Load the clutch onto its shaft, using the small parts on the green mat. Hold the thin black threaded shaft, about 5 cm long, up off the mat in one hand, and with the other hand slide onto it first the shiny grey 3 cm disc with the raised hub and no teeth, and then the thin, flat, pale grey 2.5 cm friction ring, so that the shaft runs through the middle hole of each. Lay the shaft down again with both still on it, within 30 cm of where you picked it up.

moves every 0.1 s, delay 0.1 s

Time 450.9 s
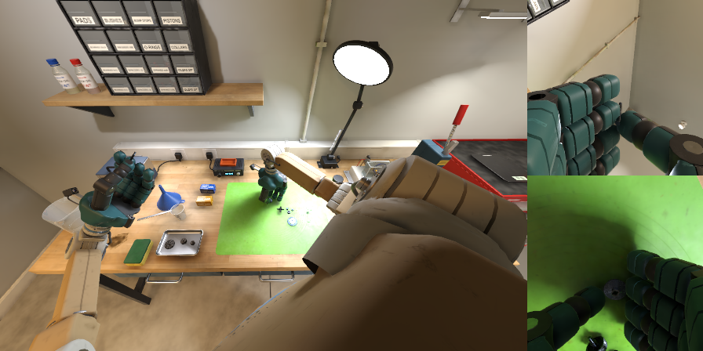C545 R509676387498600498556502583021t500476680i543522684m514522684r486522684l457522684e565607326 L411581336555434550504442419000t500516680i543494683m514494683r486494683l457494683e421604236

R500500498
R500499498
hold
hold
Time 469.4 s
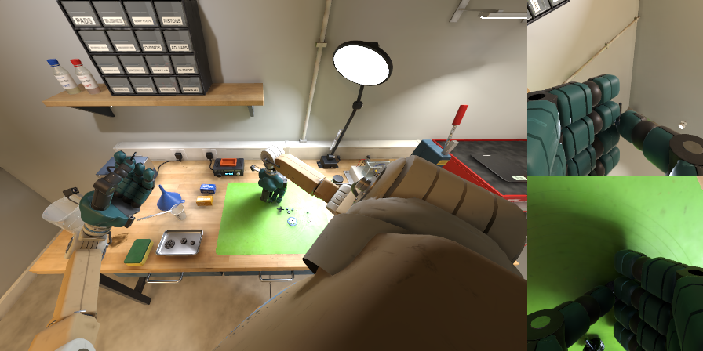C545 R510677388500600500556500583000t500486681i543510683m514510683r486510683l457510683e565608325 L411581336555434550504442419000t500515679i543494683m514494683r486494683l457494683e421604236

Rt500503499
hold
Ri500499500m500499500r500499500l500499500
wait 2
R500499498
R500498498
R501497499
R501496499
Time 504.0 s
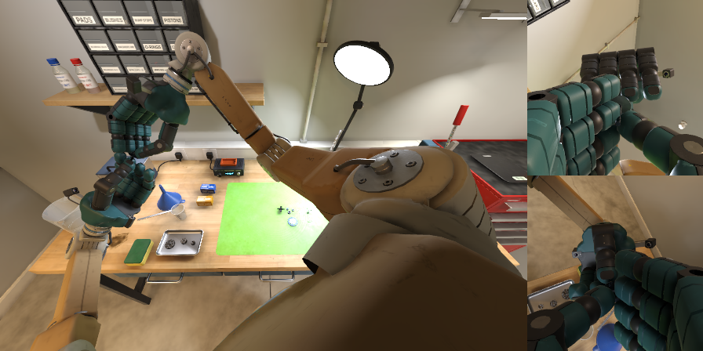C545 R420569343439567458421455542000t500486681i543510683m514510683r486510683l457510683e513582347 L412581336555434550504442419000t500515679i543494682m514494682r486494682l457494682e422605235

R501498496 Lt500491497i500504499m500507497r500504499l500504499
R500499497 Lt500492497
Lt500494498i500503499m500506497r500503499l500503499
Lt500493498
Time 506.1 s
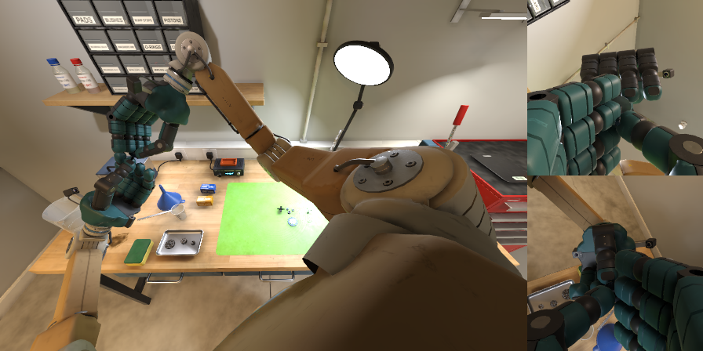C545 R420569343439567458421455542000t500486681i543510683m514510683r486510683l457510683e513582347 L412581336555434550504442419000t500514679i543495683m514495683r486495683l457495683e422605235

R500498498 Lm500505498
R501497498 Lt500496498i500502499r500502499l500502499
Lt500494498i500503499m500506497r500503499l500503499
R501497497 Lt500496498i500502499m500505497r500502499l500502499
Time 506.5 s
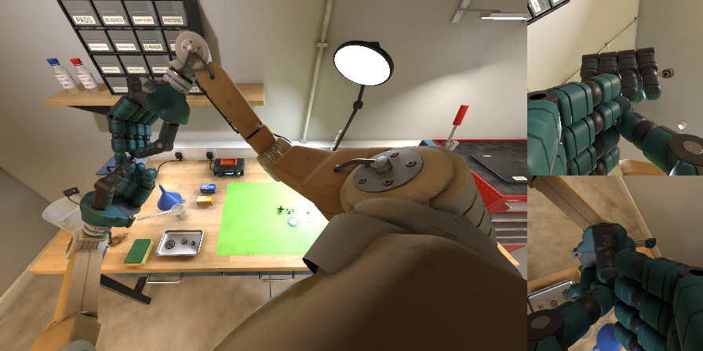C545 R421569343439567458421455542000t500486681i543510683m514510683r486510683l457510683e513582347 L412581336555434550504442419000t500516680i543494683m514494683r486494683l457494683e422605235

hold
hold
Lt500496499
hold
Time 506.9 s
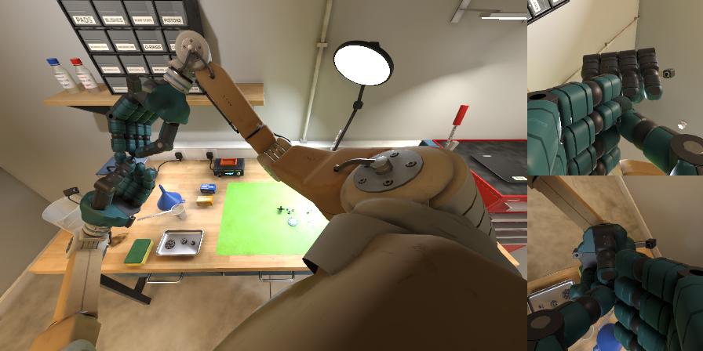C545 R421568343439567458421455542000t500486681i543510683m514510683r486510683l457510683e513582347 L412581336555434550504442419000t500516679i543495683m514495683r486495683l457495683e422605236

hold
R500499498
hold
R499499498
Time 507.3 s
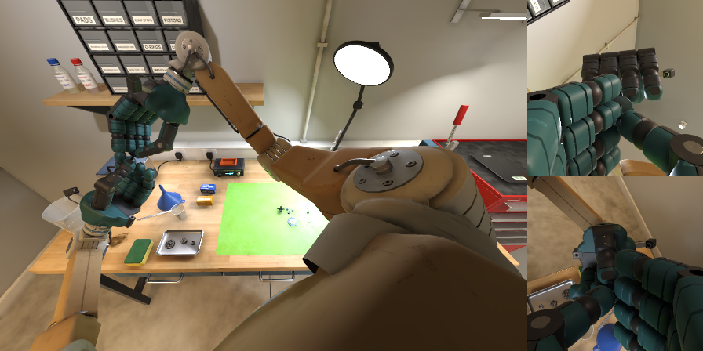C545 R421568343439567458421455542000t500486681i543510683m514510683r486510683l457510683e513582347 L412581336555434550504442419000t500516680i543495683m514495683r486495683l457495683e422605235

R499499497
hold
Lt500495498m500504498
R500499498 Lt500493497i500502499m500505497r500502499l500502499
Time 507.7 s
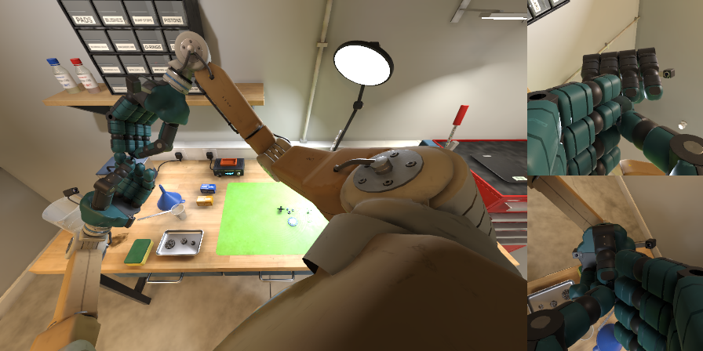C545 R420569343439567458421455542000t500486681i543510683m514510683r486510683l457510683e513582346 L412581336555434550504442419000t500516680i543495683m514495683r486495683l457495683e422605235

Lt500494498m500504498
Lt500496499i500501500r500501500l500501500
Lt500495499
Lt500493498i500503499m500505498r500503499l500503499
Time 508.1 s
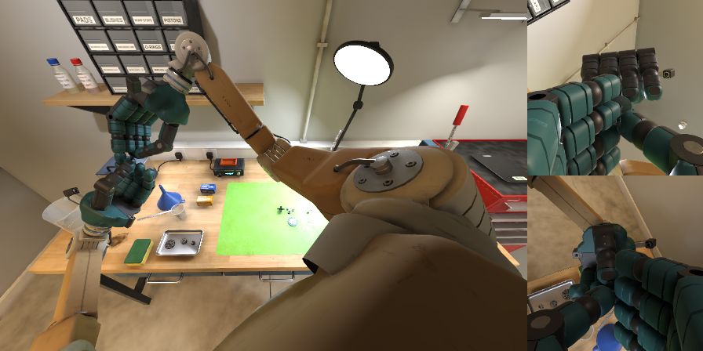C545 R420569343439567458421455542000t500486681i543510683m514510683r486510683l457510683e513582346 L412581336555434550504442419000t500516680i543494683m514494683r486494683l457494683e422605235

R499499497 Lt500492497m500506497
Lt500490496i500504498m500507496r500504498l500504498
Lt500489495i500505498m500508496r500505498l500505498
R500499498 Lt500487495i500506498r500506498l500506498
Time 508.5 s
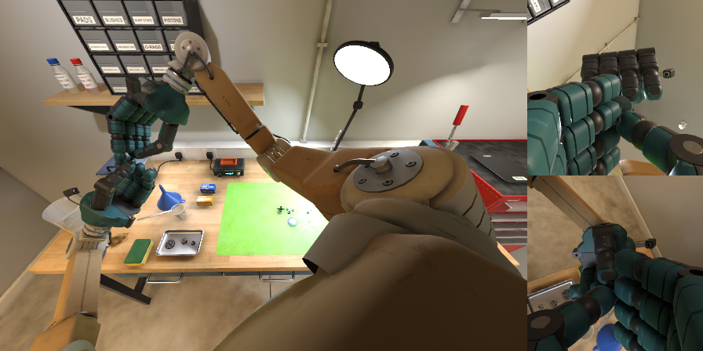C545 R420569343439567458421455542000t500486681i543510683m514510683r486510683l457510683e513582346 L412581336555434550504442419000t500515679i543495683m514495683r486495683l457495683e422605235

Lm500508496
Lt500488495r500505498l500505498
R499499497
hold
hold
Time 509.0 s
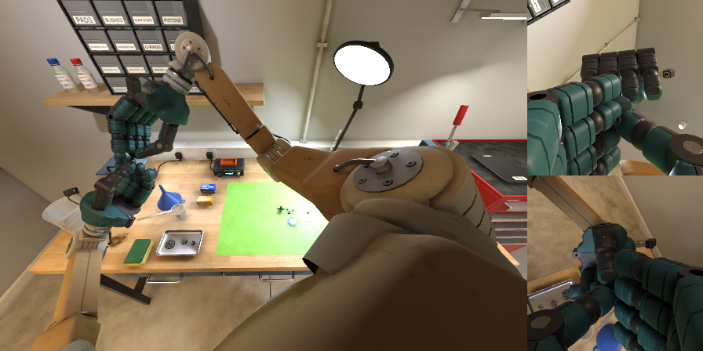C545 R420569343439567458421455542000t500486681i543510683m514510683r486510683l457510683e513582346 L412581336555434550504442419000t500514679i543495683m514495683r486495683l457495683e422605235

R501499498
R502499498
R501498498
R499498498
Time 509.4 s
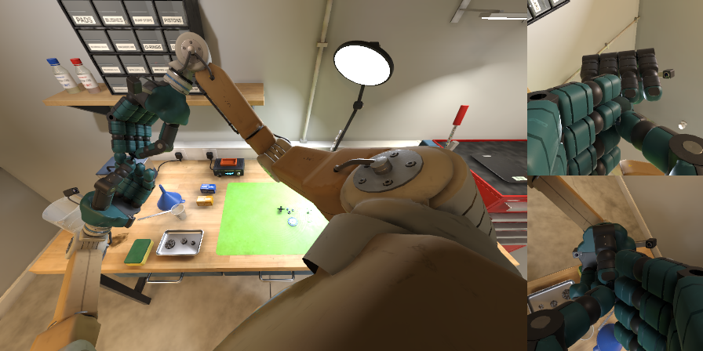C545 R421569343439567458421455542000t500486681i543510683m514510683r486510683l457510683e513582347 L412581336555434550504442419000t500514679i543495683m514495683r486495683l457495683e422605235

R498498498
Lt500490496i500504498
L501497497t500488495i500505498
Lt500493497i500503499m500506497r500503499l500503499
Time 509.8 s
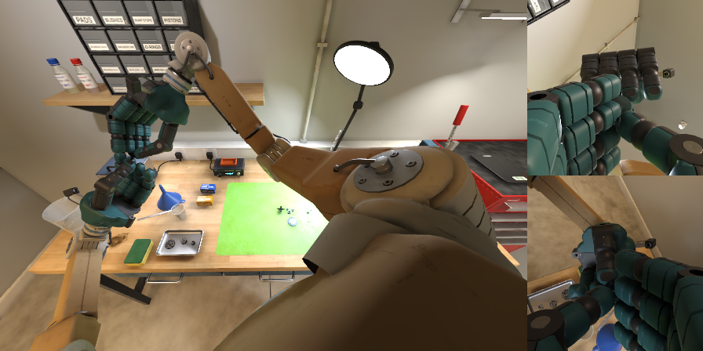C545 R420569343439567458421455542000t500486681i543510683m514510683r486510683l457510683e513582346 L412581336555434550504442419000t500514679i543495683m514495683r486495683l457495683e422605235

R501498497 Lt500498500i500501500m500504498r500501500l500501500
Lt500497499
hold
R500499499
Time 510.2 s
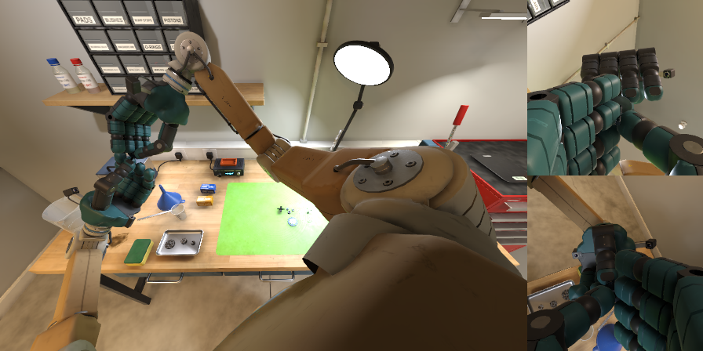C545 R420569343439567458421455542000t500486681i543510683m514510683r486510683l457510683e513582346 L412581336555434550504442419000t500515680i543494683m514494683r486494683l457494683e422605235

hold
R501499499
hold
R500498497
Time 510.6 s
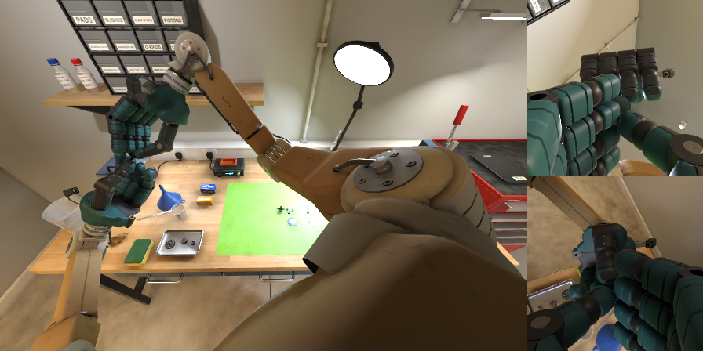C545 R420569343439567458421455542000t500486681i543510683m514510683r486510683l457510683e513582346 L412581336555434550504442419000t500515680i543494683m514494683r486494683l457494683e422605235

R500498496
hold
hold
R500498499
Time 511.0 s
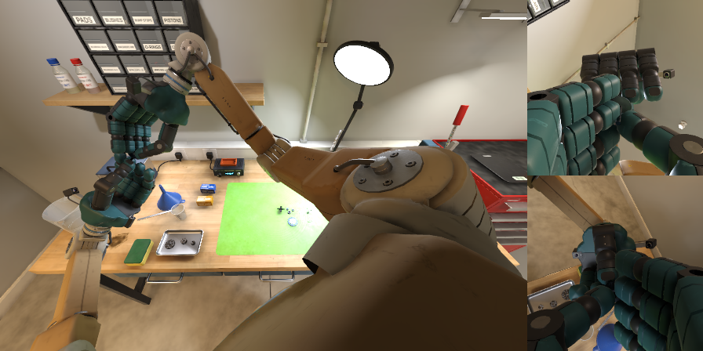C545 R420569343439567458421455542000t500486681i543510683m514510683r486510683l457510683e513583346 L412581336555434550504442419000t500515680i543494683m514494683r486494683l457494683e422605235

hold
R500498499
hold
hold
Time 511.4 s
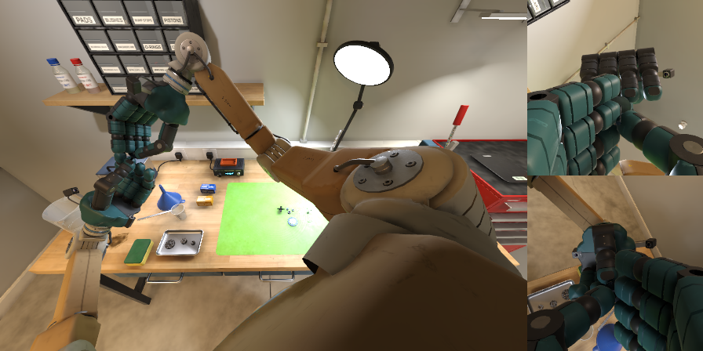C545 R420569343439567458421455542000t500486681i543510683m514510683r486510683l457510683e513582346 L412581336555434550504442419000t500515680i543494683m514494683r486494683l457494683e422605235

R500498497
hold
hold
hold
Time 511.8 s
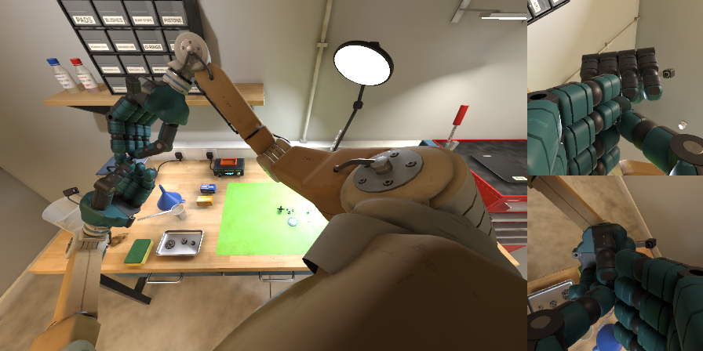C545 R420569343439567458421455542000t500486681i543510683m514510683r486510683l457510683e513582346 L412581336555434550504442419000t500515680i543494683m514494683r486494683l457494683e422605235

R500499498
hold
R500499497
hold
hold
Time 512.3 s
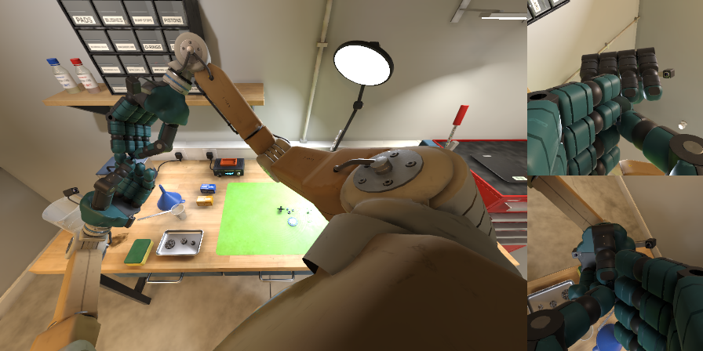C545 R420569343439567458421455542000t500486681i543510683m514510683r486510683l457510683e513583346 L412581336555434550504442419000t500515680i543494683m514494683r486494683l457494683e422605235

hold
R500499498
hold
R499500497
hold
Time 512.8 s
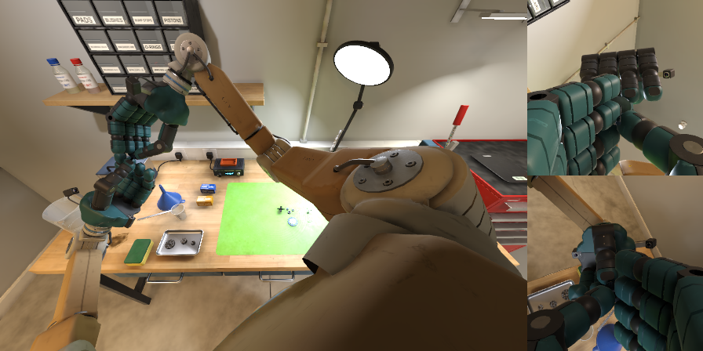C545 R420569343439567458421455542000t500486681i543510683m514510683r486510683l457510683e513583346 L412581336555434550504442419000t500515680i543494683m514494683r486494683l457494683e422605235

Lt500495498i500502499r500502499l500502499
Lt500494498i500503499m500506497r500503499l500503499
Lt500492497i500504498r500504498l500504498
Lt500490496m500507496
Lt500488495i500505498m500508496r500505498l500505498
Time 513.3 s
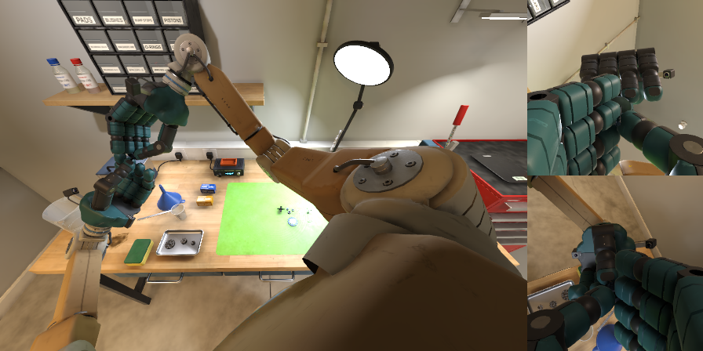C545 R420569343439567458421455542000t500486680i543510683m514510684r486510683l457510683e513583346 L412581336555434550504442419000t500515680i543495683m514495683r486495683l457495683e422605235

R499499497 Lt500487495i500505498r500505498l500505498
R499500497 Li500506498m500508496r500506498l500506498
R499500497 Lt500487495
R499500497
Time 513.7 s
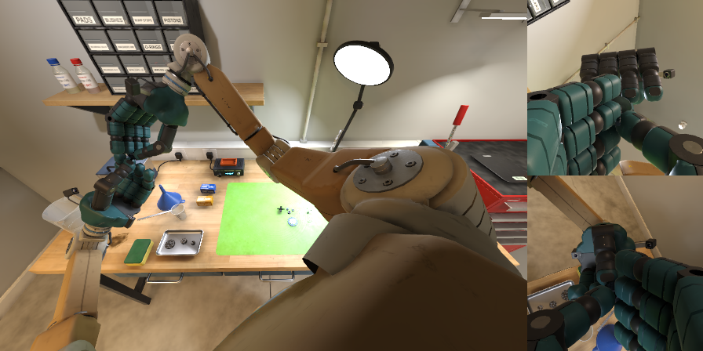C545 R420569342439567458421455542000t500486680i543510683m514510684r486510684l457510683e512583346 L412581336555434550504442419000t500514679i543495683m514495683r486495683l457495683e422605235

hold
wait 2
R501498498
Rt500504498i500499499m500499499r500499499l500499499
Rt500499499i500502500m500502500r500502500l500502500
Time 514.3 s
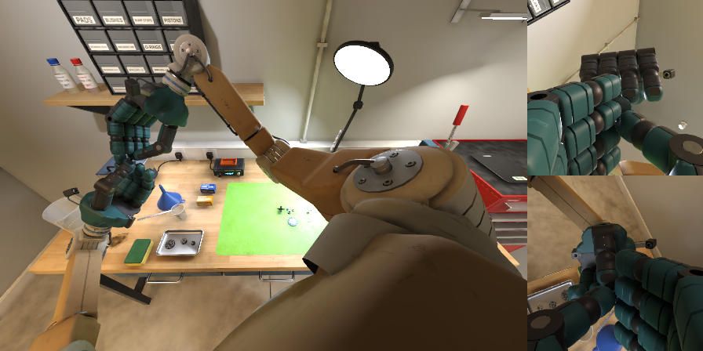C545 R420570342439567458421455542000t500486680i543511684m514511684r486511684l457511684e512583346 L412581336555434550504442419000t500514679i543495683m514495683r486495683l457495683e422605235

Rt500495500i500504500m500504500r500504500l500504500
Ri500504500m500504500r500504500l500504500
Rt500495501 Lt500492497i500504499m500506497r500503499l500503499
Ri500502500m500502500r500502500l500502500 Lt500497499i500501499m500504497r500501499l500501499
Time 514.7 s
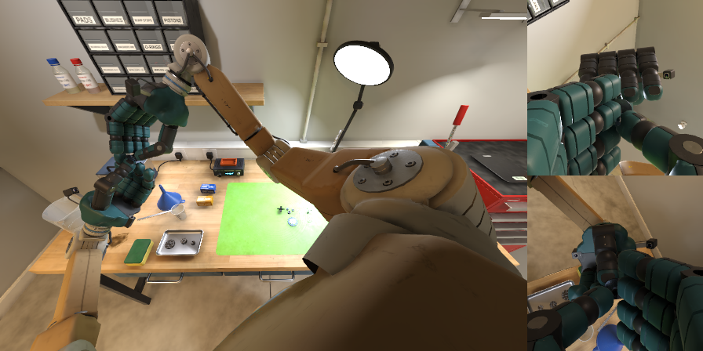C545 R420570342439567458421455542004t500484680i543514684m514514684r486514684l457514684e512583346 L412581336555434550504442419000t500515679i543495683m514495683r486495683l457495683e422605235

Rt500495500i500505500m500505500r500505500l500505500
Ri500504500m500504500r500504500l500504500 Li500502499
Lm500505498
R500498498
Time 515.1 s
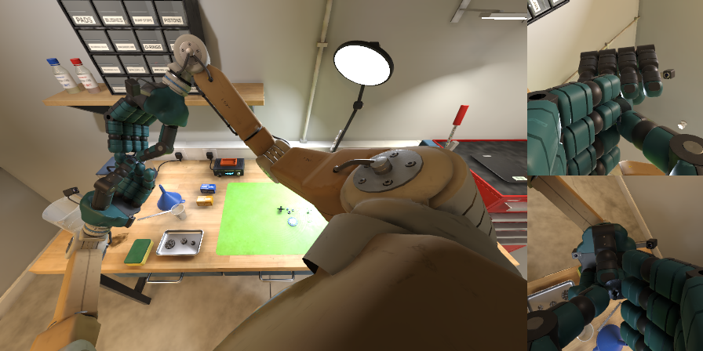C545 R420570342439567458421455542013t500479680i543518684m514518684r486518684l457518684e512583346 L412581336555434550504442419000t500515680i543494683m514494683r486494683l457494683e422605235

hold
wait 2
R502497499
R504495500
R507491502
